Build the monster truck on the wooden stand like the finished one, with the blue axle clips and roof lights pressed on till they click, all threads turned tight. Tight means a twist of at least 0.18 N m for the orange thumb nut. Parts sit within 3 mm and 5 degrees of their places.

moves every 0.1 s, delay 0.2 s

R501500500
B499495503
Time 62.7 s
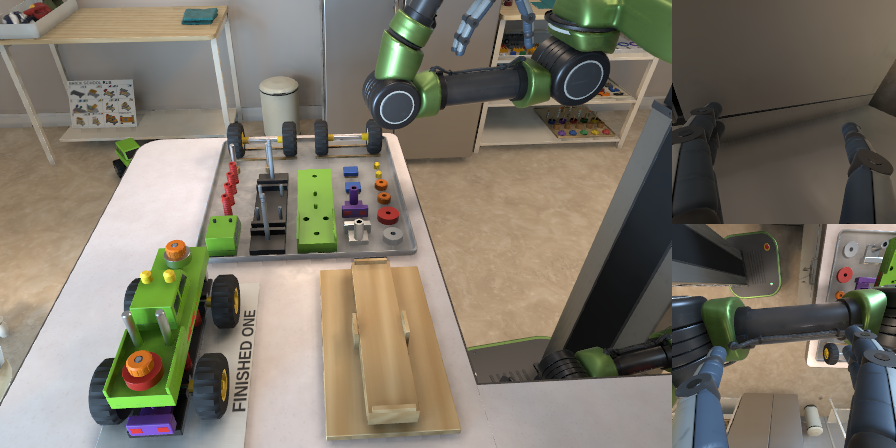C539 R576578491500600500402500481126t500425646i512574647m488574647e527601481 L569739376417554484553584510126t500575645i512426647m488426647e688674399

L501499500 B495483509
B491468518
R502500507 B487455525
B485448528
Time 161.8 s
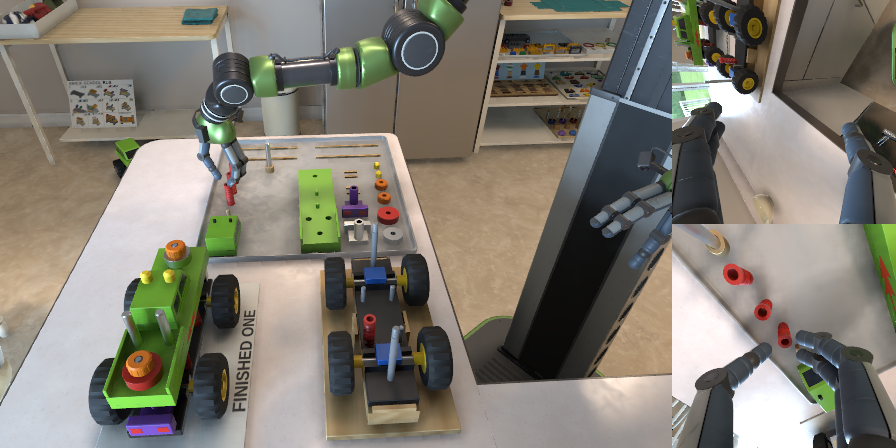C539 R438644475505600497590494457026t500478646i512521646m488521647e536575484 L607618389435572477568569524126t500575645i512426647m488426647e712577425

R502519499t500506500i500495500
R501517499t500506500i500495500m500495500
R501511499t500506500i500495500m500495500
R501505500t500506500i500495500m500495500
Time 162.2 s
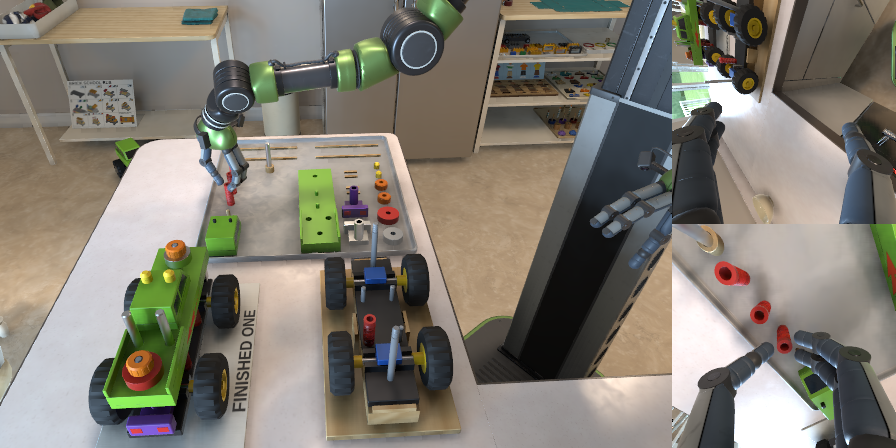C539 R438648475505600498590495456019t500482646i512518647m488518647e535574483 L607618389435572477568569524126t500575645i512426647m488426647e712577425

Rt500506500i500495500m500495500
Rt500500499i500499500m500494500
Rt500503499i500498499m500498499
Rt500508497i500495498m500496498
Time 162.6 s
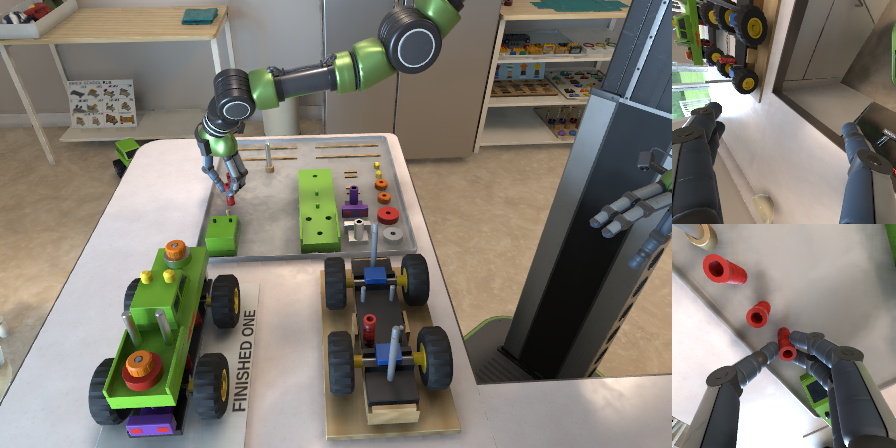C539 R438651475505600498590495456009t500487646i512514647m488513647e534573483 L607618389435572477568569524126t500575645i512426647m488426647e712577425

Rt500513495i500492497m500494497
Rt500515493i500490496m500491496
Rt500513494i500489496m500490496
hold
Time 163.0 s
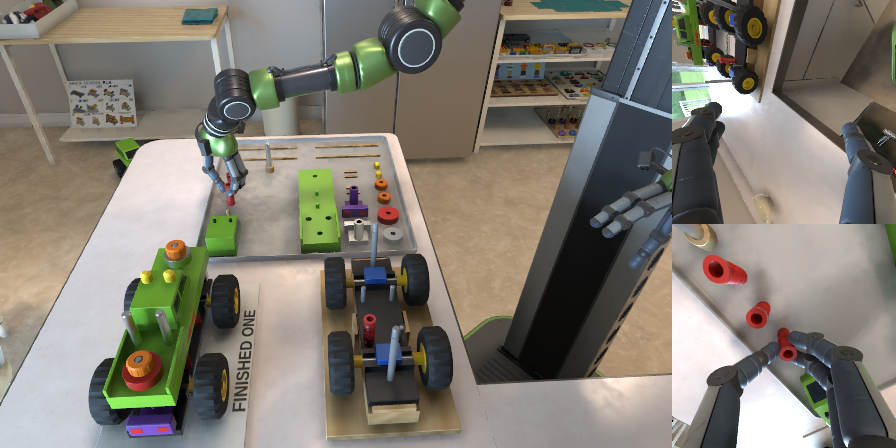C539 R438651475505600498590495456007t500488646i512514647m488511647e534573483 L607618389435572477568569524126t500575645i512426647m488426647e712577425

hold
R502485500
R502471500
R502452499
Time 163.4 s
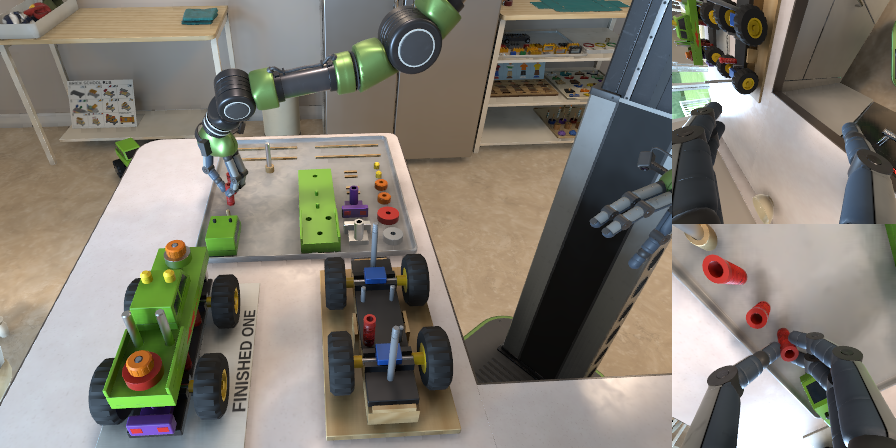C539 R438651475505600498590495456006t500490645i512514647m488511647e534573483 L607618389435572477568569524126t500575645i512426647m488426647e712577425

R504442497499499500500
R511439489499497500500
R519445479500494500500
R529459466500490500500
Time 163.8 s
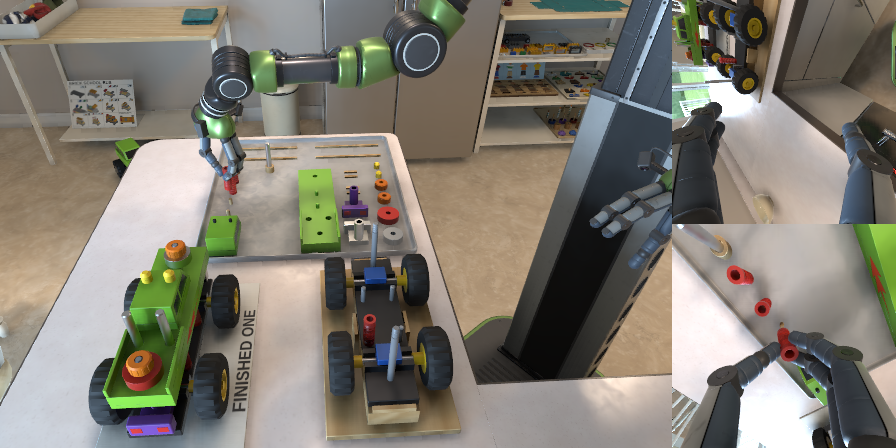C539 R438637475504600497590495456006t500490645i512514647m488511647e537575483 L607618389435572477568569524126t500575645i512426647m488426647e712577425

R536474457500488500500
R540487451500486500500
R542495449500485500500
R542499449500485499500
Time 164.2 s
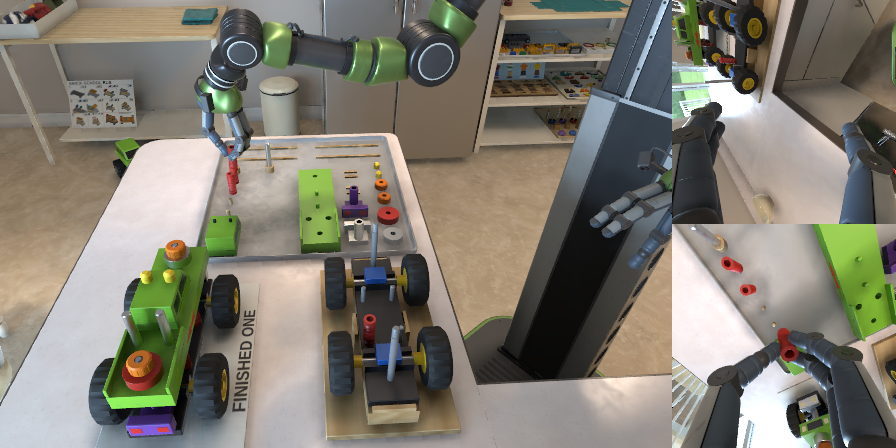C539 R447622465504600498594495465006t500490645i512514647m488511647e544580481 L607618389435572477568569524126t500575645i512426647m488426647e712577425

R543500449500485499500
R542499449500486499500
R542499449500486500500
R542499449500486500500
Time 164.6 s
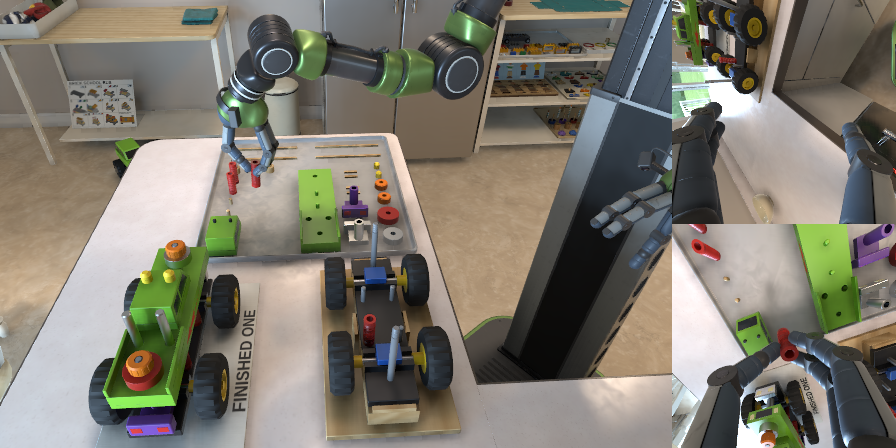C539 R461621447504600499598495483006t500490645i512514647m488511647e554584477 L607618389435572477568569524126t500575645i512426647m488426647e712577425

R543499449499485500500
R542499449499485500500
R542499449499485499500
R542499449500486499500t500511495i500488495m500489495
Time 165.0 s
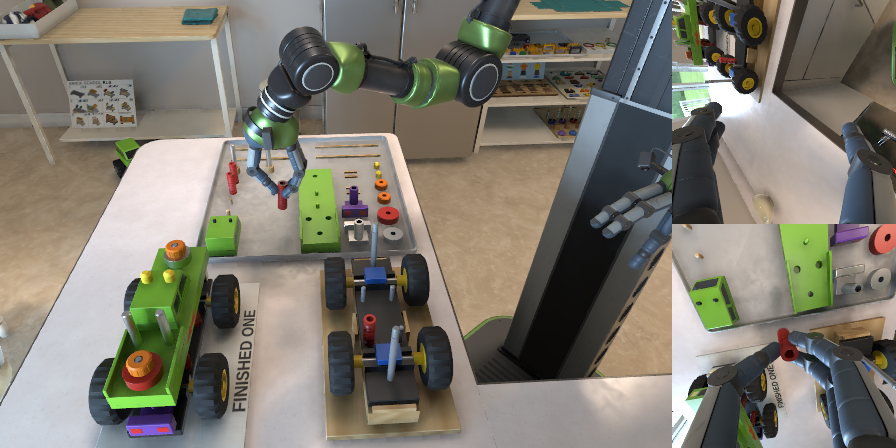C539 R476621428504600500600496500006t500490645i512514647m488511647e562586474 L607618389435572477568569524126t500575645i512426647m488426647e712577425

R542499449500486500500
R542500449500486500500
R542500450499485500500
R542499450499485500500
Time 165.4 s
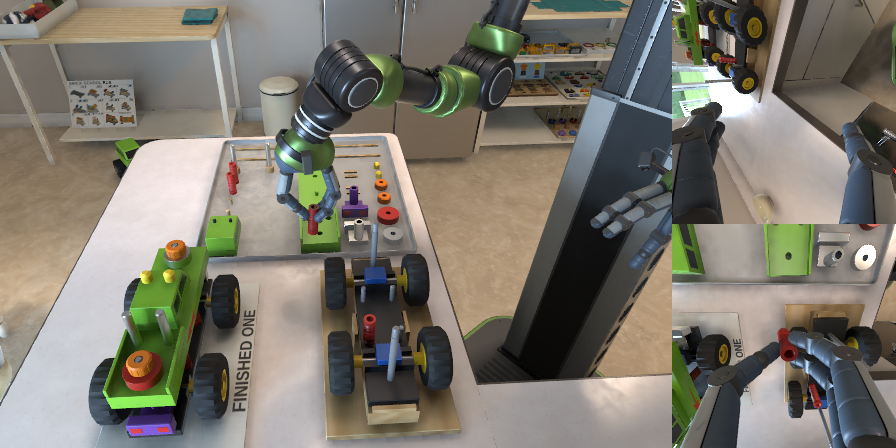C539 R493620408504600501598496520006t500489645i512513646m488511646e568587468 L607618389435572477568569524126t500575645i512426647m488426647e712577425

R542499450499485500500
R542499449500485500500
R542500449500486499500
R541502450500486499500
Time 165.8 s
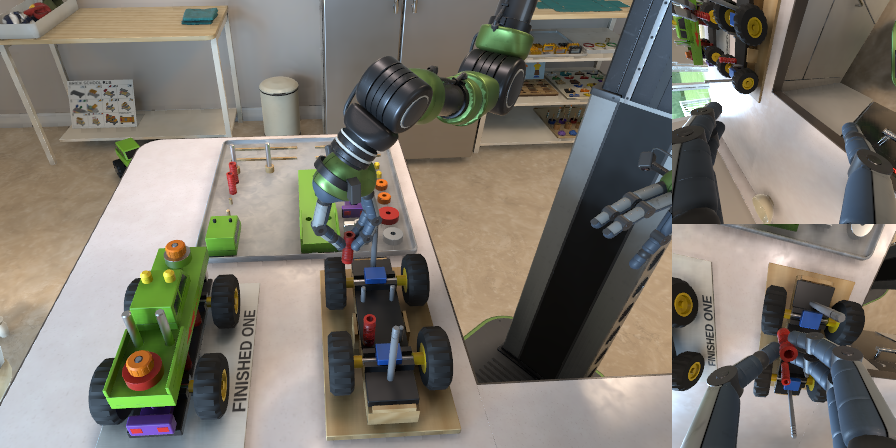C539 R506620392504600502593496535006t500489645i512513646m488511646e570586464 L607618389435572477568569524126t500575645i512426647m488426647e712577425

R539508454499487499500
R528516466499490500500
R517522481499494500500
R507518493
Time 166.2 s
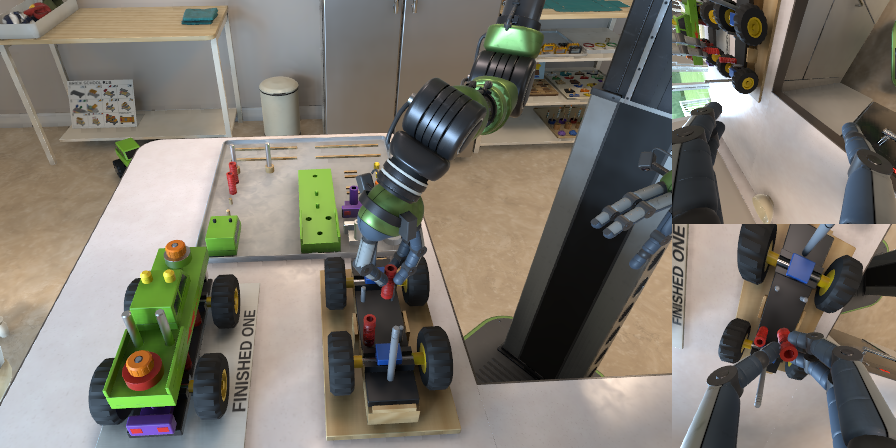C539 R520622374504600503586495551006t500489645i512513646m488511646e572584456 L607618388435572477568569524126t500575645i512426647m488426647e712577425

hold
hold
hold
hold
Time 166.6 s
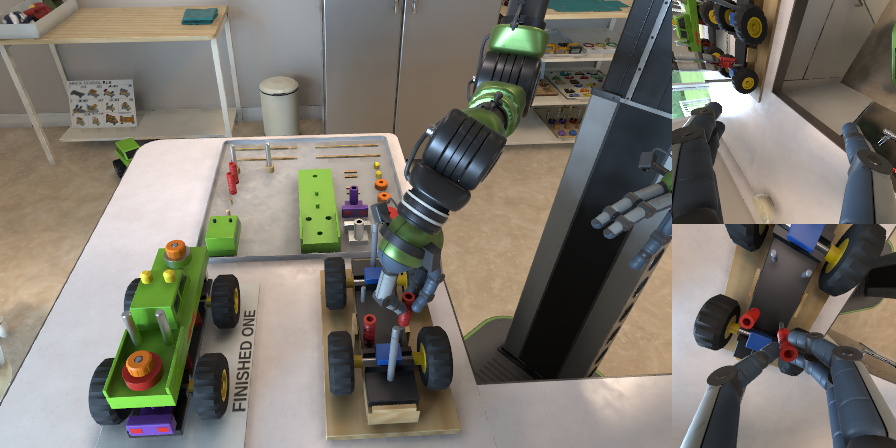C539 R525628369504600503583495556006t500489645i512513646m488511646e574583455 L607618388434572477568569524126t500575645i512426647m488426647e712577425

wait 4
R500499502
hold
R500500502
R500500502
hold
